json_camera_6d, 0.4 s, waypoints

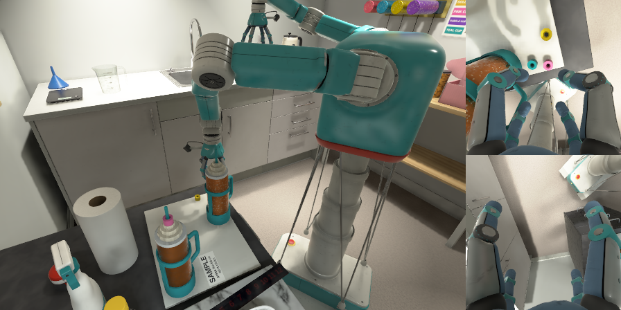R 106 -492 1101, 0 85 52, -50 45 -74, 126, tips 0 -73 123, 72 0 123, 0 72 123, -72 0 123. L -72 67 912, 0 90 43, -79 -26 55, 56, tips 0 35 123, 35 0 123, 0 -35 123, -34 0 123. Base. Camera 662, 0 -85 -53
{"right": {"position": [0.106, -0.492, 1.101], "rotation": [0.865, 0.263, -0.428, -0.502, 0.453, -0.737], "gripper": 0.126, "thumb": [0.000, -0.073, 0.123], "index": [0.072, 0.000, 0.123], "middle": [0.000, 0.072, 0.123], "ring": [-0.072, 0.000, 0.123]}, "left": {"position": [-0.072, 0.067, 0.912], "rotation": [-0.609, 0.343, -0.715, -0.793, -0.262, 0.550], "gripper": 0.056, "thumb": [0.000, 0.035, 0.123], "index": [0.035, 0.000, 0.123], "middle": [0.000, -0.035, 0.123], "ring": [-0.034, 0.000, 0.123]}, "base": [0.000, 0.000, 0.000]}

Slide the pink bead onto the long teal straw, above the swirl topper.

{"right": {"position": [0.105, -0.492, 1.101], "rotation": [0.865, 0.263, -0.428, -0.502, 0.453, -0.736], "gripper": 0.126, "thumb": [0.000, -0.073, 0.123], "index": [0.072, 0.000, 0.123], "middle": [0.000, 0.072, 0.123], "ring": [-0.072, 0.000, 0.123]}, "left": {"position": [-0.075, 0.125, 0.949], "rotation": [-0.609, 0.342, -0.715, -0.793, -0.262, 0.550], "gripper": 0.056, "thumb": [0.000, 0.035, 0.123], "index": [0.034, 0.000, 0.123], "middle": [0.000, -0.035, 0.123], "ring": [-0.035, 0.000, 0.123]}, "base": [0.000, 0.000, 0.000]}
